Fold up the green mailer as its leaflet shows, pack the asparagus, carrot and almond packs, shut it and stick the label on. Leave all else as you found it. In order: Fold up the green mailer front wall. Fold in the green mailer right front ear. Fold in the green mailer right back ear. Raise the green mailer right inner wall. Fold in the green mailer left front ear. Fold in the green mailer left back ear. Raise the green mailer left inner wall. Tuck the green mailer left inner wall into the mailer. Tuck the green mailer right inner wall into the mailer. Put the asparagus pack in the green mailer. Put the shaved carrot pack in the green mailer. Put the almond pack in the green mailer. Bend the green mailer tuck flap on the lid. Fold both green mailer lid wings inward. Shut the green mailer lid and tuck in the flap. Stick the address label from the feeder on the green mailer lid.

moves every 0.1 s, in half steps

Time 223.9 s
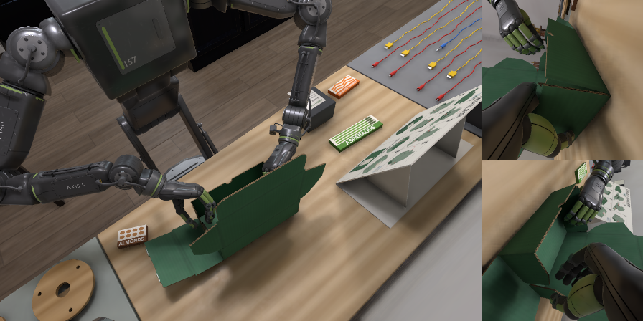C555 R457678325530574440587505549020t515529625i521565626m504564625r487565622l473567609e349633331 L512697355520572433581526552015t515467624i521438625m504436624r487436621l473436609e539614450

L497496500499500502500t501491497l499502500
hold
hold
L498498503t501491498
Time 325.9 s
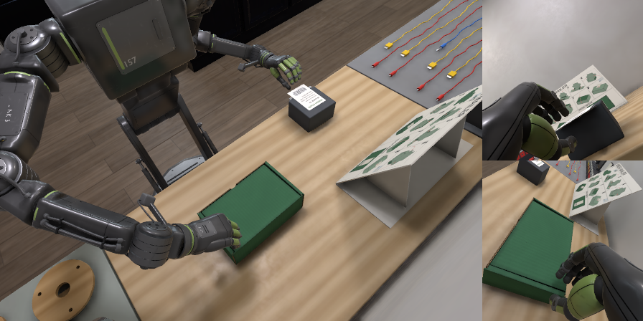C555 R470672310499600507585497552025t515527624i521567625m504567625r488568622l473570609e383606316 L528687461549549428472587540032t515477624i521430626m504430625r487429622l473428609e434654502

R493496472500484510500
R497496488499494504500
hold
R497498500500500500500
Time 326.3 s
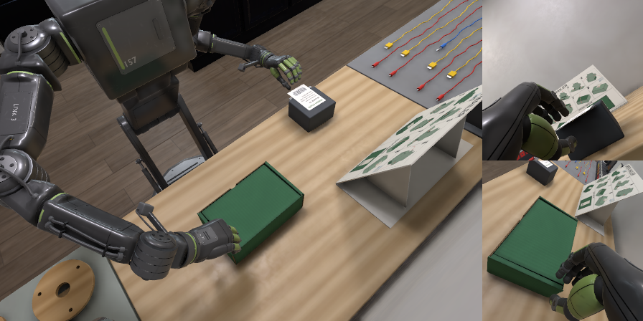C555 R469672307496600507583500556025t515527624i521567625m504567625r488568622l473570609e388606317 L528688461549549428472587540032t515477624i521430626m504430625r487429622l473428609e434654502

hold
hold
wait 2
R499500502 L502498501
hold
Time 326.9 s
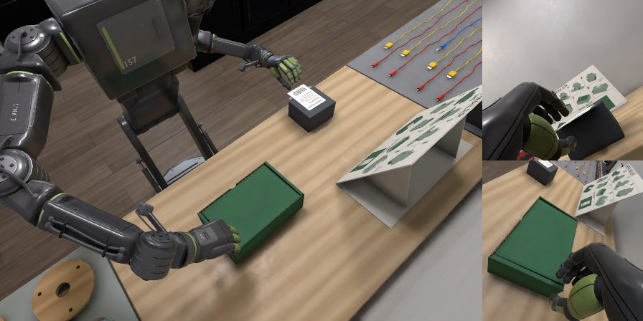C555 R469672307495600507583500556025t515527624i521567625m504567625r488568622l473570609e388606317 L528687461549549428472587540032t515477624i521430626m504430625r487429622l473428609e434654502

hold
R500498500
hold
L501500498t500496500i500504500m500504500r500504500l500504500
L508498483t500494499i500504499m500501500
L517496465503498500500t500496500i500504500m500504500r500504500
